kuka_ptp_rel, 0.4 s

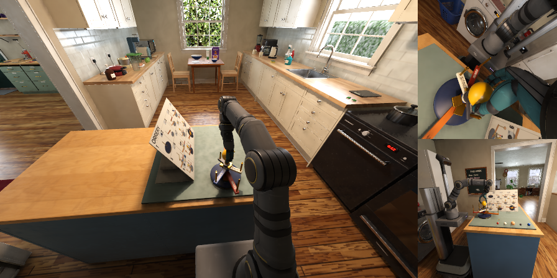R joints 1 28 8 67 2 111 -167, 449 30 1035, 17 -2 -99, -98 10 -17, 49, tips 13 7 105, 20 69 106, 5 68 105. Torso joints 495. Base. Head -5 39. Camera 25 152 1478, 77 -7 -63, -9 -100 0

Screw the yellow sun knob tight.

GRIP(29.1)
SET_thumb({thumb_x 2.0, thumb_y 30.8, thumb_z -8.6})
SET_index({index_x -1.8, index_y -15.7, index_z -3.1})
SET_middle({middle_x -0.1, middle_y -16.0, middle_z -5.2})
